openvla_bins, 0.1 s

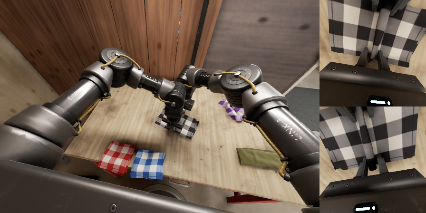R 129 47 757, -7 73 68, -88 -37 30, 26. L 78 119 698, 8 52 85, 88 37 -31, 28. Base. Camera 1449, 0 -64 -77

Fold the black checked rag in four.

128 128 128 127 128 128 42 129 128 128 127 128 128 50 128 128 128
